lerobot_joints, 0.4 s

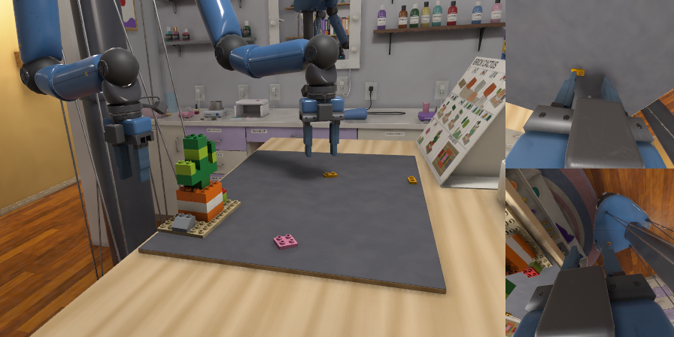R joints -5 -20 119 0 -99 82, 300 -209 74, 0 0 -100, -98 -21 0, 43. L joints -7 19 76 1 -96 -38, 543 143 82, 0 -1 -100, -71 -71 1, 49. Torso joints 832. Base. Camera 1035 -624 321, -65 70 -29, 74 67 -5
{"right_j1.pos": -4.6, "right_j2.pos": -20.4, "right_j3.pos": 119.3, "right_j4.pos": -0.4, "right_j5.pos": -99.4, "right_j6.pos": 82.3, "right_grip.pos": 46, "left_j1.pos": -7.2, "left_j2.pos": 19.4, "left_j3.pos": 76.0, "left_j4.pos": 1.0, "left_j5.pos": -95.8, "left_j6.pos": -37.7, "left_grip.pos": 53, "t1.pos": 832.3, "forward.pos": 0.0, "left.pos": 0.0, "turn_left.pos": 0.0}

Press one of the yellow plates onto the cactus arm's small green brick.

{"right_j1.pos": -4.6, "right_j2.pos": -20.4, "right_j3.pos": 119.3, "right_j4.pos": -0.4, "right_j5.pos": -99.4, "right_j6.pos": 82.3, "right_grip.pos": 46, "left_j1.pos": -3.8, "left_j2.pos": 20.4, "left_j3.pos": 69.3, "left_j4.pos": 0.4, "left_j5.pos": -90.2, "left_j6.pos": -37.9, "left_grip.pos": 53, "t1.pos": 832.4, "forward.pos": -0.3, "left.pos": 0.1, "turn_left.pos": 0.0}
